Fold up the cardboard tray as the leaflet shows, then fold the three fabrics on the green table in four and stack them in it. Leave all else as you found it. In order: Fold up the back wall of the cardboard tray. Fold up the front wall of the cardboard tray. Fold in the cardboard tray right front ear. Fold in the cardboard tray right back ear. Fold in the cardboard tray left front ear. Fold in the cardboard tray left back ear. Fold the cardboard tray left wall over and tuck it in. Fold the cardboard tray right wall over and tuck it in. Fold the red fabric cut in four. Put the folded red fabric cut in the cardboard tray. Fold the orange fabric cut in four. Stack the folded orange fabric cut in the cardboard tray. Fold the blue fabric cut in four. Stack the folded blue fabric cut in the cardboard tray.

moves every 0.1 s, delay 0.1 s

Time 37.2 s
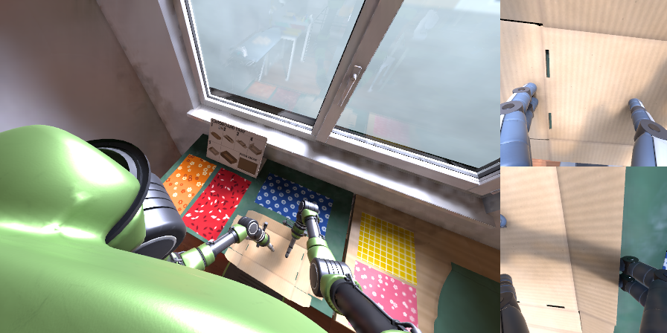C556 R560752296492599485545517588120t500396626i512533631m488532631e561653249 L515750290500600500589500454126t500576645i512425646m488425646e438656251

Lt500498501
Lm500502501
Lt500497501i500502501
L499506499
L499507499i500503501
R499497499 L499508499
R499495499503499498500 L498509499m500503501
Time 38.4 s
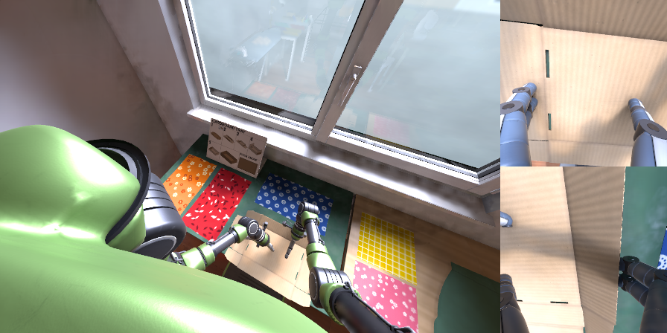C556 R560750296495599491545510589121t500396626i512534632m488533632e560655241 L515750291500600501589500454126t500576645i512424646m488424646e439656251

R496488494506500497500
R496488493506500497500 Li500506502
R496490492506500498500 Lm500506503
R496491492505500498500 Lt500495502
R495492491505500498500
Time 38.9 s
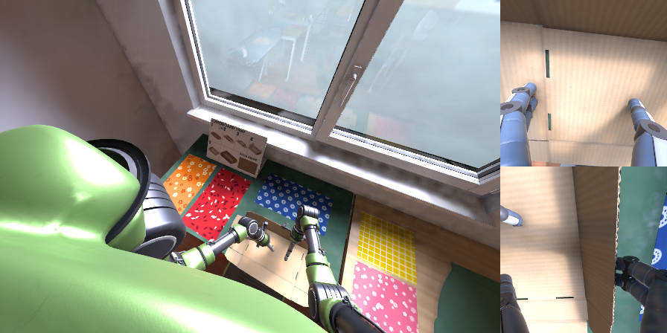C556 R559746293499600498546502589121t500396626i512534632m488534632e558658231 L515750291500600501589500454126t500576645i512425646m488425646e439656251

R495493490504500497500 Li500506503
R495494490505500497500 Li500507503m500507503
R494495489
R494497489504500498500
R494497489
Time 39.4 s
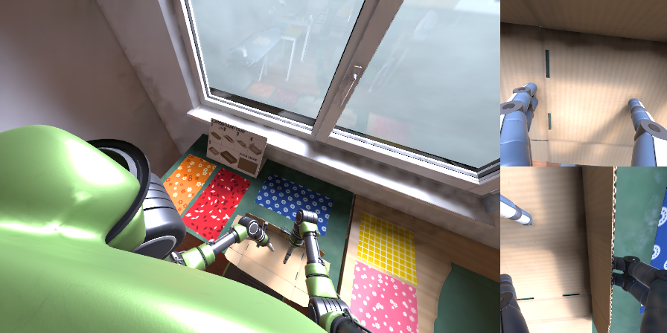C556 R557744290502600503546496589122t500396626i512535632m488534632e557659223 L515750291500600501589500454126t500576645i512425646m488425646e439656251

R495498490503500499500 Lm500508503
R495499489502500499500 Lt500494503i500508503
R495500490502500499500
R495501489
R495501491501500499500 Lm500508503
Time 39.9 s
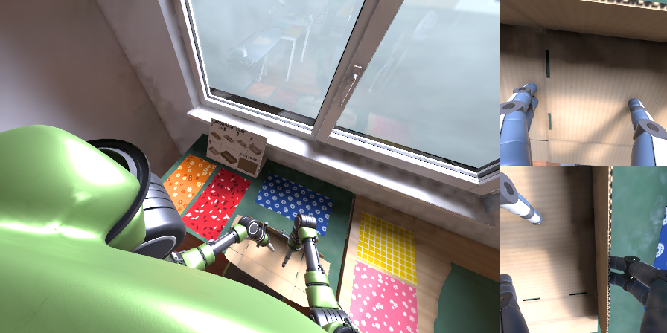C556 R555744286503600506546493589122t500396626i512535632m488535632e557659218 L515750291500600501589500454126t500576645i512425646m488425646e439656251

R496502491 Li500508503m500509503
hold
R498501496501499500500 Lt500493502
R500500500500499500500
R502499503 Li500509503
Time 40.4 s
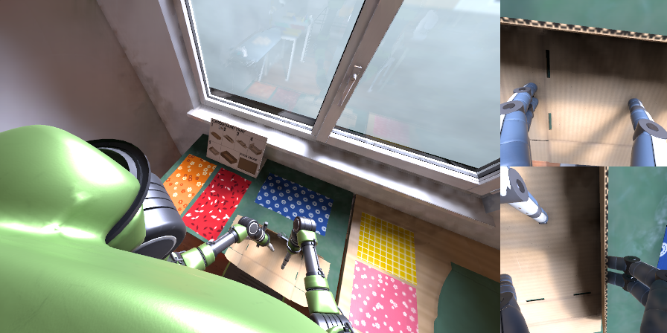C556 R554744285504600507545492589122t500396626i512535632m488535632e556659216 L515750291500600501589500454126t500576645i512425646m488425646e439656251

R504499506498500501500 Lt500493503
R505499509 Lm500510503
R505500510498500501500
R505500510498500501500 Lt500492503
R505501510497500501500 Lm500510504
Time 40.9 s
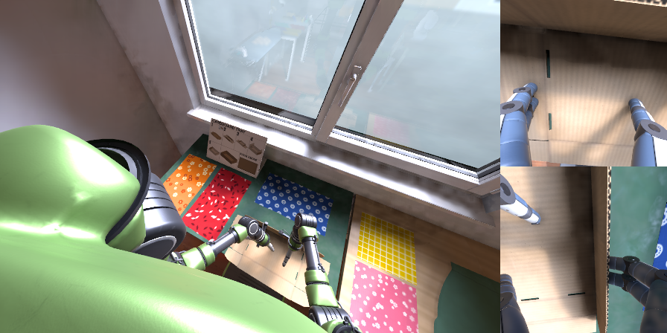C556 R556744289502600505545494589120t500396626i512534631m488533631e557659221 L515750291500600501589501454126t500576645i512426646m488426646e439656251

R505502509496500502500
R504501507
hold
Lt500491504i500510504
Lm500511504
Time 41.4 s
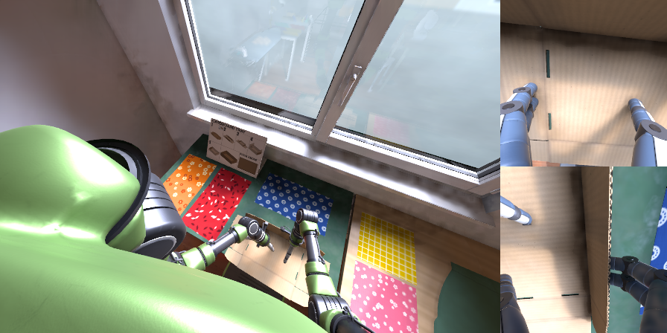C556 R558745291501600501545498589119t500396626i512533631m488532631e557658226 L515750291500600501589500454126t500576645i512426647m488425646e439656251

hold
hold
R502502503499500500500
R503503506497500501500 Li500510503
R504505509496500502500 Lm500511504
R505506509496500503500
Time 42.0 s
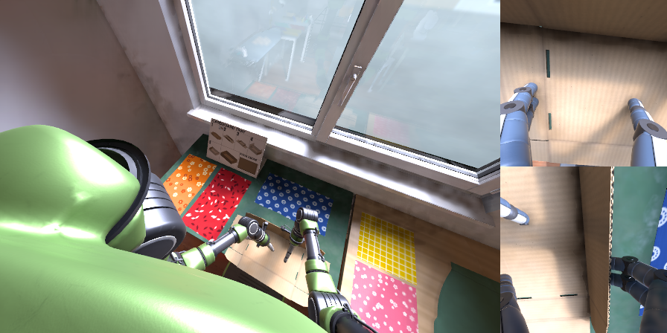C556 R558745293500600499545501589119t500396626i512532631m488532631e558658230 L515750291500600501589500454126t500576645i512426647m488425646e439656252

R504506508496500503500
R504505507496500502500 Lt500490503
R502506505497500501500 Lm500512504
hold
Lt500490504
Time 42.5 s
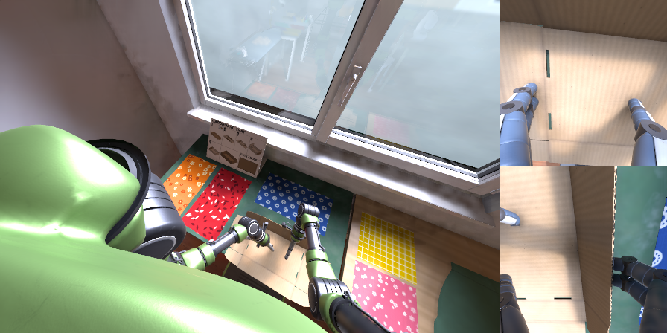C556 R559748295497600494545507589118t500396626i512531630m488531631e559657237 L515750291500600501589501454126t500576645i512426646m488425646e439656251

hold
hold
R499498496502500499500
R498495492504500498500
R496493488505500497500
R495492486506500497500 Lt500489504
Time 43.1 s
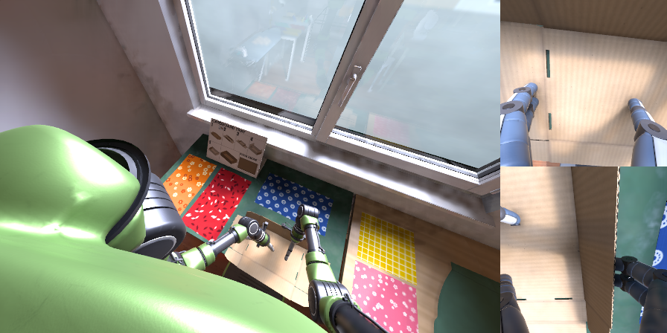C556 R559747293499600497545503589119t500396626i512532631m488531631e558658232 L515750291500600501589501454126t500576645i512426646m488426646e439656251

R495494485506500497500
R495495484506500497500 Lm500513504
R495496483
R495497482
R494499482 Li500510504
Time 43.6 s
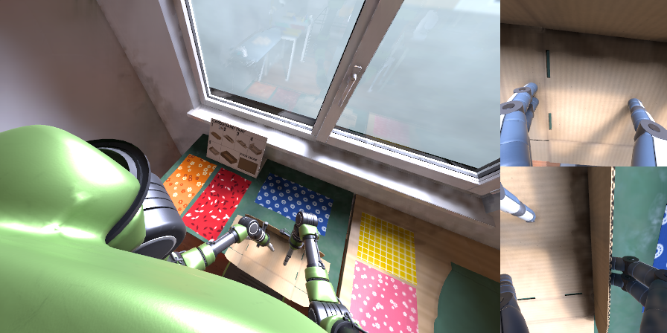C556 R557745287502600504545495589121t500396626i512534631m488533631e557659220 L515750291500600501589501454126t500576645i512426646m488426646e439656251

R494501482499501501500 Lt500489505
R494503482498501501500
R494505483497500502500
R495506484496500502500 Lt500488504
R495507486495500502500
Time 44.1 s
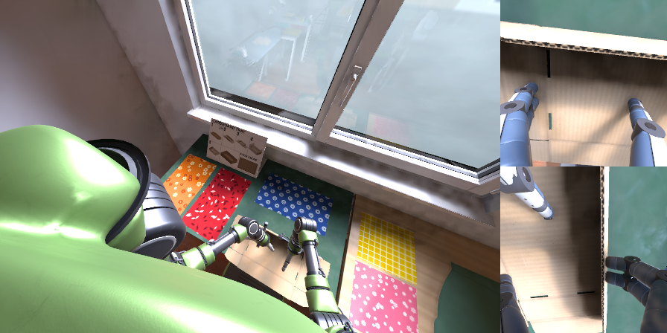C556 R554746281501600502545498589122t500396626i512535631m488535631e557659216 L515750291500600501589500454126t500575646i512426647m488426646e439656251

R496508487495500502500 Li500510503
R496509489496500502500
R497509490497500502500
R497508491497501501500
R497508492497500501500
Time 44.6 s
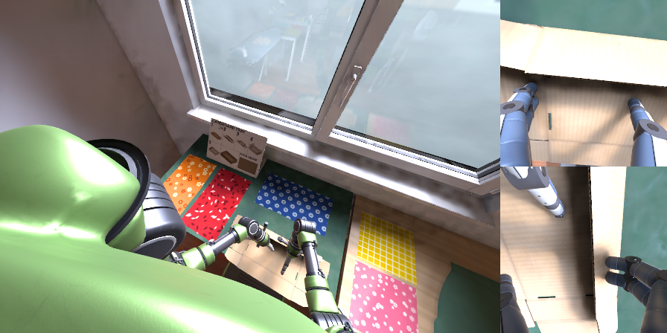C556 R553747279499600499545502589123t500396626i512536630m488536631e557659216 L515750291500600501589500454126t500575645i512426647m488426646e439656251

R498507492497500501500
Lt500488504m500513505
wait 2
R500503496498500500500
R501500499500500500500
R503497503501500499500
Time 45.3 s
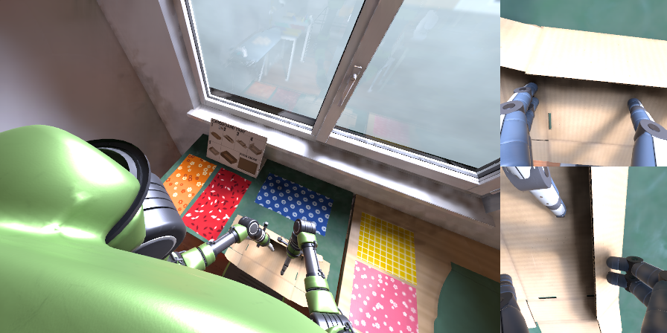C556 R553747279499600499545502589124t500396626i512537630m488537631e556659216 L515750291500600501589501454126t500575645i512426647m488426647e439656251

R505495507502500498500 Lm500514504
R507494511503500498500
R508495514503500498500m500497500
R509496515503500499500
R509498516i500498500
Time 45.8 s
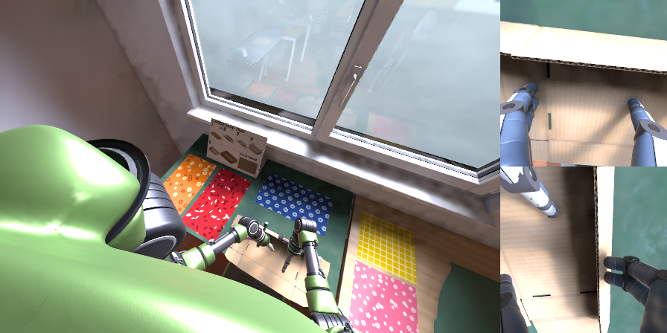C556 R555745283501600503545497589120t500396626i512533631m488533631e557659217 L515750291500600501589501454126t500575645i512426647m488426647e439656252

R509500516
R508502517499500500500
R508503517497500501500
R508505516495500502500
R507506515495500503500
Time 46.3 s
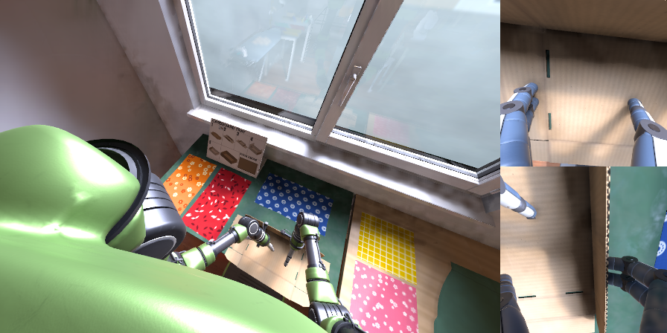C556 R558745289501600502545498589119t500396626i512532631m488532631e558659225 L515750291500600501589501454126t500575645i512426647m488426647e439656252

R506506513495500503500
R504504508496500502500
hold
R501501501
hold
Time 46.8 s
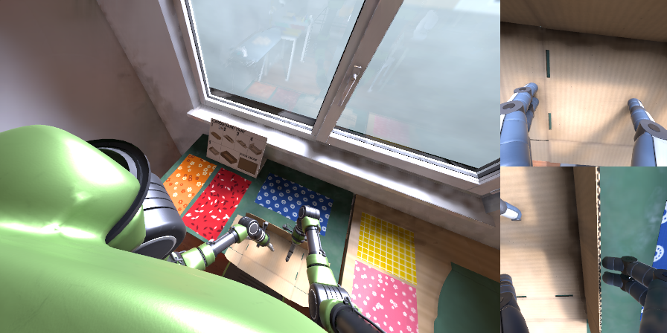C556 R560747293498600496545504589119t500396626i512531631m488532631e559657233 L515750291500600501589501454126t500575645i512426647m488426647e439656251

hold
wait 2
R502495495502500499500
R503490490504500498500 Lm500515504
R500488484506500497500 Lt500488505
R496491482507500496500
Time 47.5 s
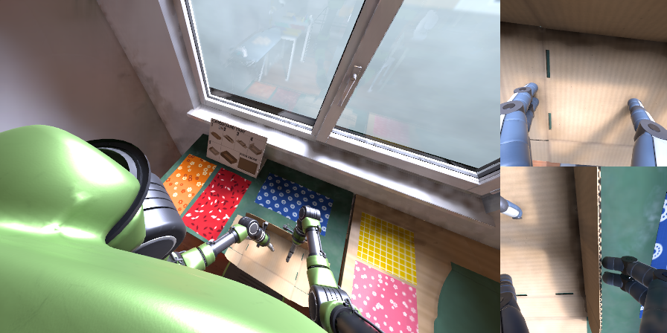C556 R561745291499600499545501589119t500396626i512531631m488532631e558658227 L515750291500600501589501454126t500575645i512426647m488426646e439656251

R492495481 Li500509503
R490498481
R490500480500500500500
R490502480499500501500
R491505481497500502500
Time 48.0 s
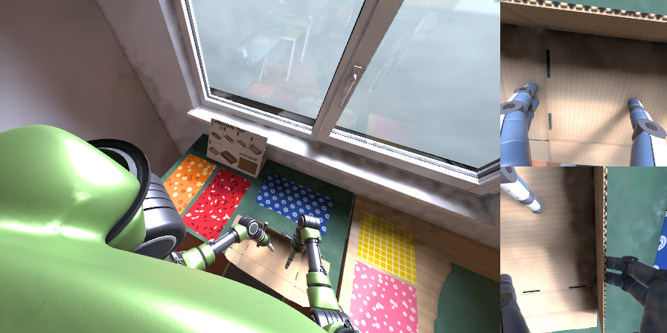C556 R558743284502600504545495589120t500396626i512533631m488533631e556659216 L515750291500600501589500454126t500575646i512426647m488426646e439656251

R491507482496500502500 Lm500514505
R492509483495500502500 Lt500487504
R492510484495500502500
R494511487495500502500
R495512489496500502500 Lm500514505
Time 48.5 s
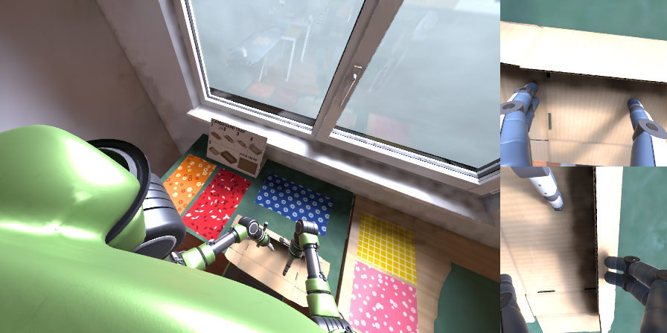C556 R554746277500600499545501589122t500396626i512535631m488535632e556659214 L515750291500600501589500454126t500575646i512426647m488426647e439656251

R495513489496500502500 Lt500488504
R495514489
R495515489
R496516489
R496515490
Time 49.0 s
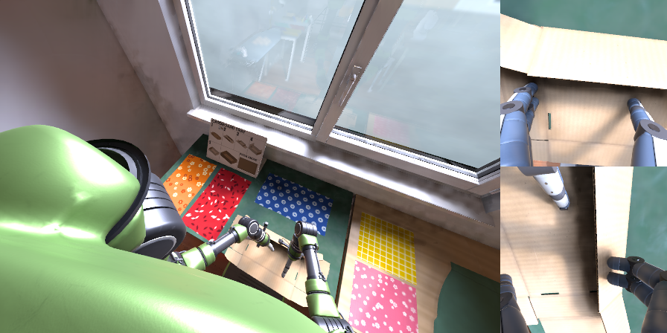C556 R554748276499600499546501589125t500396626i512538629m488538629e556659214 L515750291500600501589501454126t500575646i512426647m488426647e439656252

Li500508503m500514504
hold
Lt500489504
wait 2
R498508494 Lm500515504
R500502497496499502500
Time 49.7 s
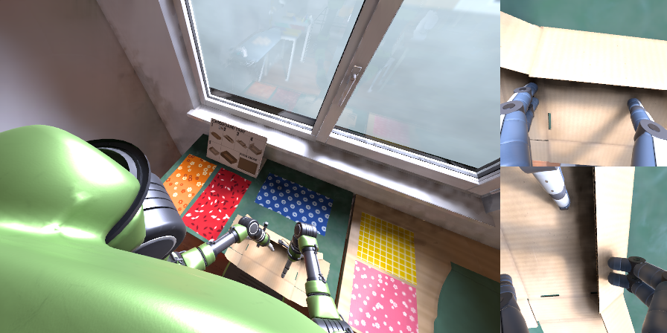C556 R554748276500600500546500589125t500396626i512538628m488538629e556659213 L515750291500600501589500454126t500575645i512426647m488426646e439656252

R502498501498499501500
R504494506500499500500
R506492511502500499500 Lm500514505
R508491515503500498500
R510492519503500498500i500497500m500497500 Li500508503
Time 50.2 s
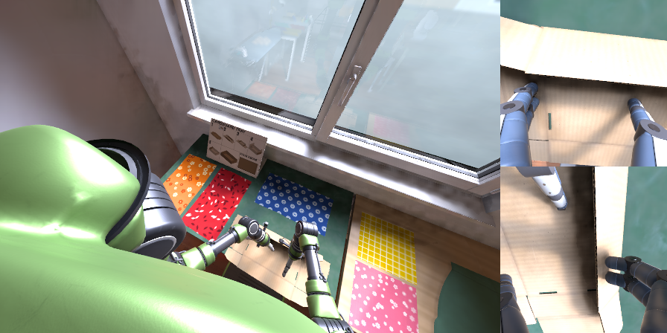C556 R555745279501600502546498589121t500396626i512534631m488534631e556659214 L515750291500600501589501454126t500575645i512426647m488426647e439656252

R511494520502500498500
R511497522m500499500
R511500522500500500500
R511503522498500501500 Li500507503
R510505520496500502500
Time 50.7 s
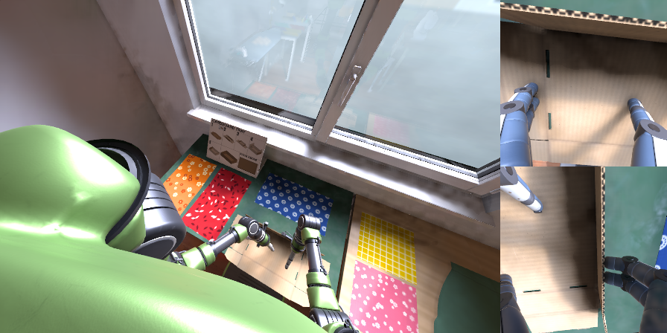C556 R559744287502600503545496589119t500396626i512532631m488532631e557659221 L515750291500600501589501454126t500575645i512426647m488426647e439656252

R508506516494500503500
R506506513495500503500
R504505508 Lm500513504
Lt500489504
R500501501499500500500
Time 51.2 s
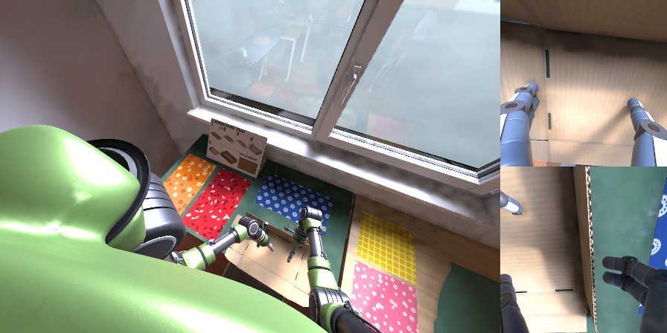C556 R562746292498600497545503589119t500396626i512532631m488532631e559658231 L515750291500600501589501454126t500575645i512426647m488426647e439656251

hold
Li500507502
hold
R500496500503500499500
R500488500507500497500
